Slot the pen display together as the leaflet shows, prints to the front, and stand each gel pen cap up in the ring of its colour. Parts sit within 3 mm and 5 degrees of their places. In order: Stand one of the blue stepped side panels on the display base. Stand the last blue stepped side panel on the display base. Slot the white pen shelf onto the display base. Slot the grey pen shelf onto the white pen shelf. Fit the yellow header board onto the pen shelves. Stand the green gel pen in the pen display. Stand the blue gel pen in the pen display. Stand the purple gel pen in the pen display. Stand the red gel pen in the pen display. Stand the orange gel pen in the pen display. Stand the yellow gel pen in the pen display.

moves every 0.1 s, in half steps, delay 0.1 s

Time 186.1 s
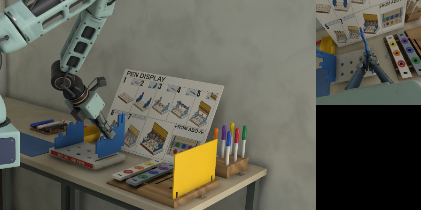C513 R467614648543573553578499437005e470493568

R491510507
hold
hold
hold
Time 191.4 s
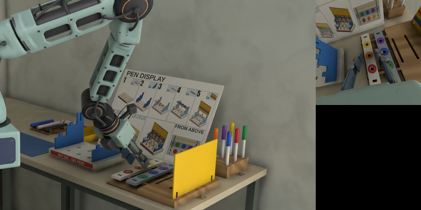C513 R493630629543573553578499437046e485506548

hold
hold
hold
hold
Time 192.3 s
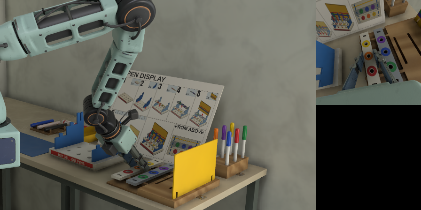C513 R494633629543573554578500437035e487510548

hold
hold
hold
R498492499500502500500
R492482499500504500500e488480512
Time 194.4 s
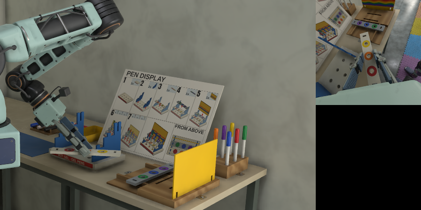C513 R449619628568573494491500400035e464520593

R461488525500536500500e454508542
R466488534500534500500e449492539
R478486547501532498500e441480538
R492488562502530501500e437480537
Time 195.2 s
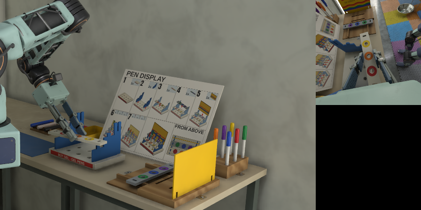C513 R442614652557573461444500417035e438522611

R506506548503516499500e453530524
R503512529503508499500
R504510510
hold
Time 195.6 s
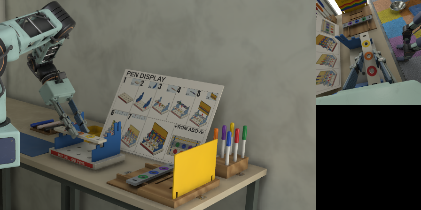C513 R443616660553573457437501422035e431527614

hold
R500500500500502500500
hold
hold
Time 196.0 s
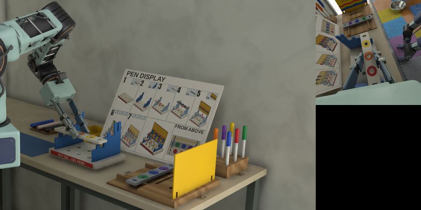C513 R443616660553573457437501423035e431527614

hold
R499502497
R495506496
R495510496
R498510499
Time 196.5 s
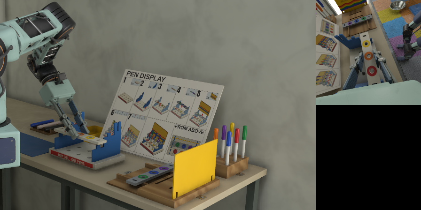C513 R442617659553573457437501423035e431528614

R500510500
R500510500
R500510500
R500512500
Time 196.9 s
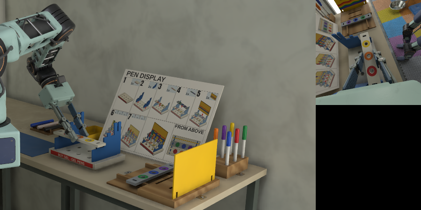C513 R442619659553573457437501423035e431529615

R500514500
R500514500
R500512500
R500514500
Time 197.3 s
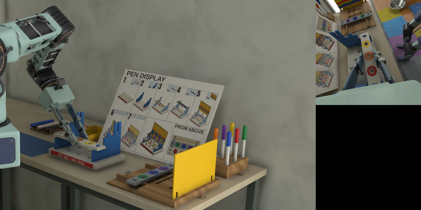C513 R442621659553573457437501423035e430530615

R500512500
R500506500
R500502500
hold
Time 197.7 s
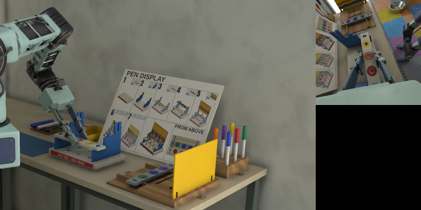C513 R442621659554572457437501423035e430531615

hold
R500502500501500503510
hold
hold
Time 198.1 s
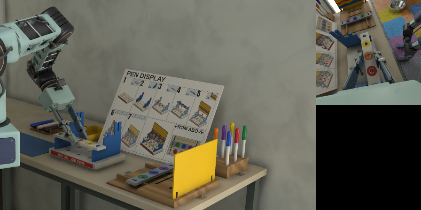C513 R442622659553573457437501423038e430531615

hold
hold
hold
R497482503
R493466506
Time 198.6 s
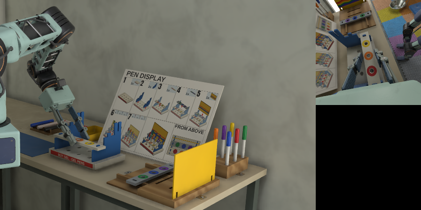C513 R442621659553573457437501423045e431530615

R496468500500498500500
R501478492500494500500
R511486479500486500500
R519490465500478500500
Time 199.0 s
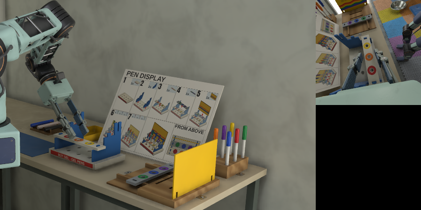C513 R441616659554573458438501421045e431526614

R526494452500470500500
R529496447498466499500
R533498447498466499500
R535500452499466502500e543454459
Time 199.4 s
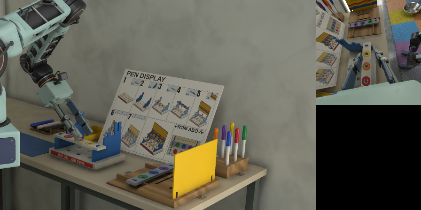C513 R447614649562573471457501410045e440513607

R540500456499464502500
R543500459498464499500
R546500463498466499500
R549500466498466499500
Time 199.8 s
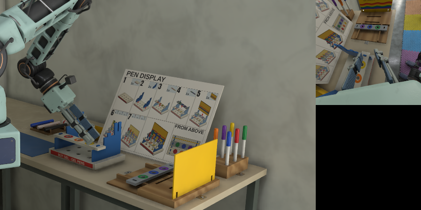C513 R457614639568573491486501401045e450500596

R551500467500464500500
R550500469499464502500
R550500469499466502500e535470443
R552500470500466500500e535474443
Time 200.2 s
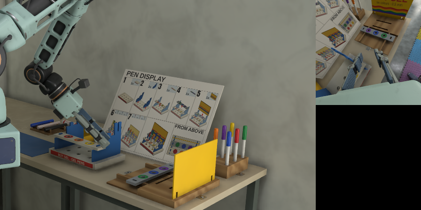C513 R466614632568573508510501401045e455494588

R551500471500464500500
R551500471498464499500
R553500472500464500500
R553500472500464500500
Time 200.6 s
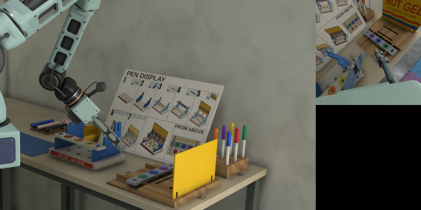C513 R478614626564573525536500407045e462488575

R552500474500464500500
R551502476500464500500
R552506474500464500500
R549510475500466500500
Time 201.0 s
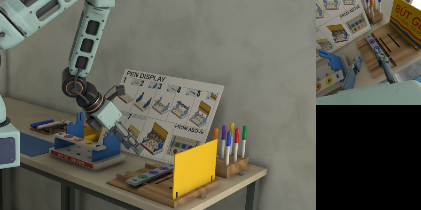C513 R489614620555573541560500420045e469484558

R543516479500470500500
R536522487502476501500
R525528493502486501500
R513526499501494498500
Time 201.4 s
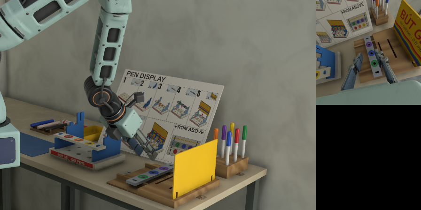C513 R500619615544573553577500436045e477489542

R503516503
hold
R500500500500500500500
hold
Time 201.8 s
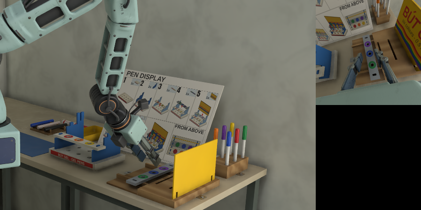C513 R501622616543572554578499438045e479491542

R502502501
R505516509
R511532515
R516540520
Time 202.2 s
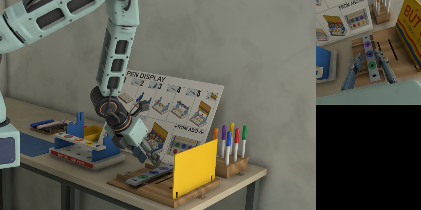C513 R501624617543573554578500438045e480493542

R516540520
R512532514
R506524507
R503512503
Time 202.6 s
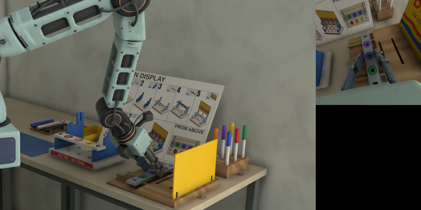C513 R505632620543572554578499438045e484503546

hold
hold
hold
R500500500500500500460
R500500500500500500460
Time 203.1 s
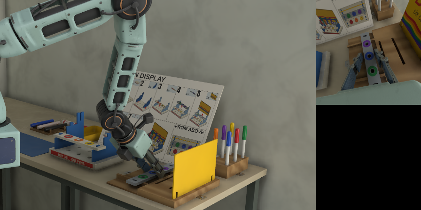C513 R505633621543572554578500438045e485503546

R500500500500500500460
R500500500500500500464
hold
hold
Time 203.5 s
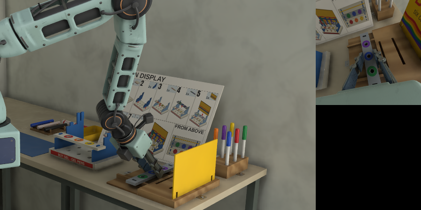C513 R505633621543572554578499438035e485503546

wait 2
R496490498
R489480500500504500500e487478510
R476478501500512500500e480474528
R458482502500522500500e477478545
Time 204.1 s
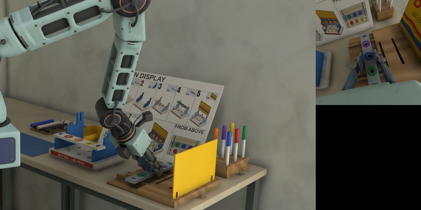C513 R503630621544572553577500436035e482500548

R440482503500528500500e473484560
R430480501500534500500
R428480502500536500500
R426482501498536499500
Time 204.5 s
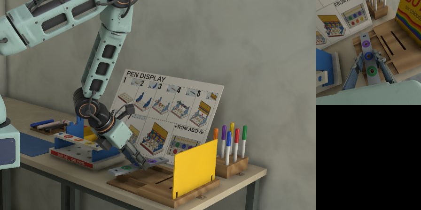C513 R490626621555572542561500421035e476497562

R424482501498536499500
R426482501500534500500
R426482501500534500500
R427482504500536500500
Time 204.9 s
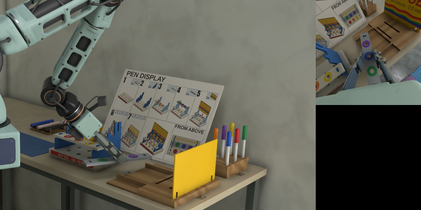C513 R475622621563572528541500409035e470498574

R428482507500536500500
R432482508499536502500
R435482510499536502500
R437484515500536500500
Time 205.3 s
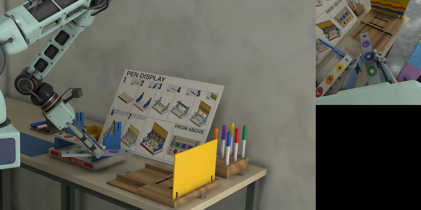C513 R460618622568573511515500401035e461500586

R440484520500536500500
R444482524500536500500
R453482530500534500500
R462482540500534500500
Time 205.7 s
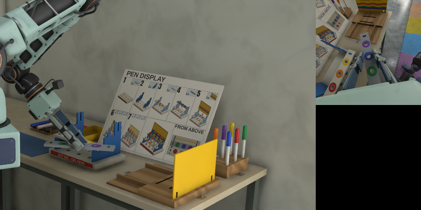C513 R446614626568573492487500401035e453504596

R480484554500532500500e477528529
R498486566500528500500e483532525
R516486580500528500500e478534526
R525486591501526498500e468536530
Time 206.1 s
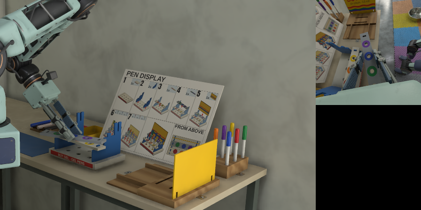C513 R441611637564573475464499407035e447510603

R529488597503526499500e450534538
R530490595503524497500e441540538
R527492585503520497500e447554534
R523498568503516497500
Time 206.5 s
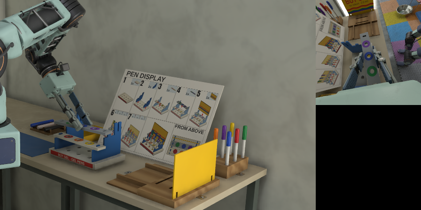C513 R447608659556573460443499418035e434523613

R516504546503510499500
R510510528501506498500
hold
R503504503
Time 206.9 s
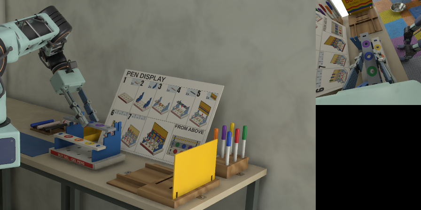C513 R449609668552573456436499423035e428531616

R502500501503498499500
hold
hold
hold
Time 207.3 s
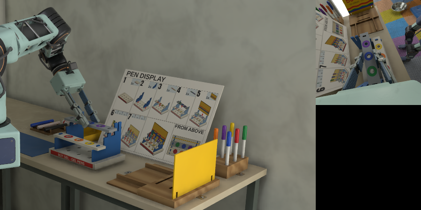C513 R450609668553573457437500422035e428531616

R500504500
R500508500499502502500
R500510500
R500510500
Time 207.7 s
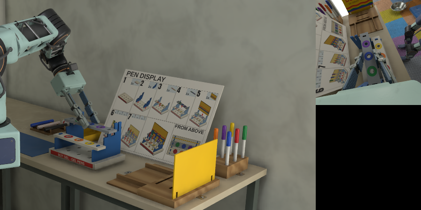C513 R450610668552573456436499423035e428532616

R500510500
R500510500
R500512500
R500512500
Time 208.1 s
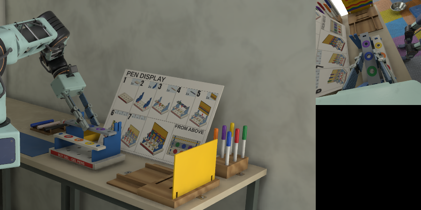C513 R450612668552573456436500423035e427534616

R500512500
R500512500
R500512500
R500514500500500500500
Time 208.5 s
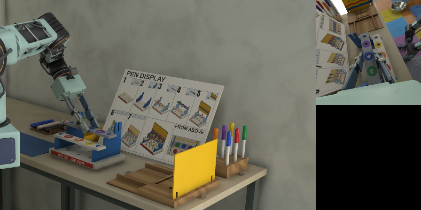C513 R450614668553573456436500423035e427535616

R500510500
R500504500
R500502500
hold
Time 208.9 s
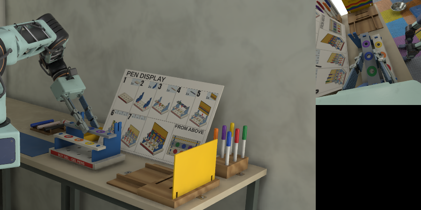C513 R450614668553572456436500423035e426536617

hold
R500502500501500503510
hold
hold
hold
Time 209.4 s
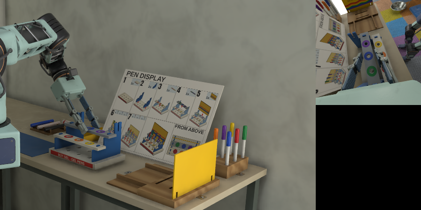C513 R450614668552573456436499423045e427535616

hold
hold
R496478505
R493456506500500500479
R497440503
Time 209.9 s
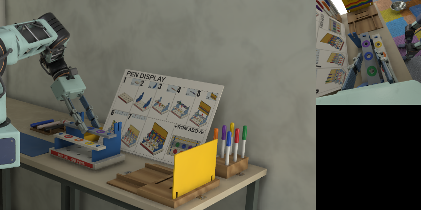C513 R450613668552573456436499423045e427534616

R504438495500496500500
R524444478500486500500
R543454455500476500500
R557468441500470500500
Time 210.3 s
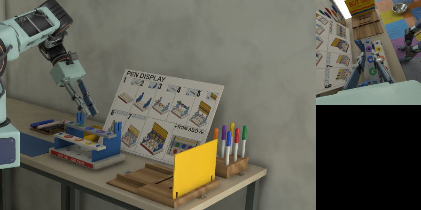C513 R451600667555573459440500420024e431522613

R559476436500466500500
R561484432498464499500
R562488430497464501500e561430421
R563494433497464501500e556438417
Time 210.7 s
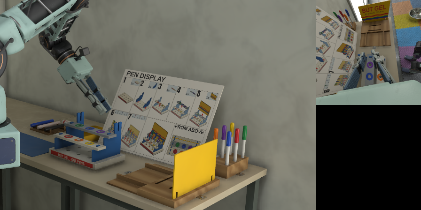C513 R464594653564573475463501407024e447502598

R563496433500464500500e546440415
R562496435500464500500e539442412
R562496435497464501500
R565500434498464499500
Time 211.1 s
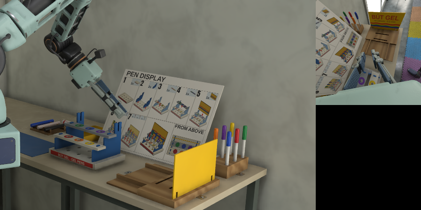C513 R480593637569572496494501400024e460485574

R563500433500464500500
R563500433500464500500
R563500433500464500500e509464400
R562502435500464500500e507470399
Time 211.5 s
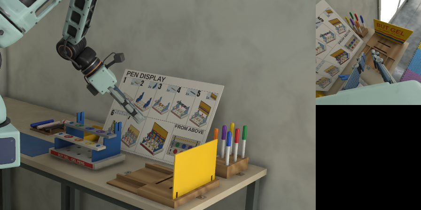C513 R494593623568572515521501402024e462476553

R561502437500464500500e503476399
R561502437500464500500e500484400
R564502436500464500500e502492397
R562502439500464500500
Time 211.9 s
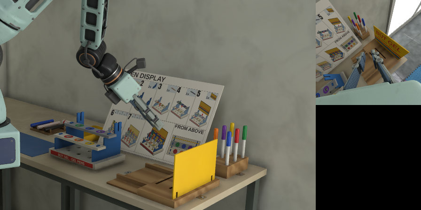C513 R506593610562572531544501410024e463472537

R560504440501464498500
R555506445501468498500
R551506450501470498500
R546510456500474500500
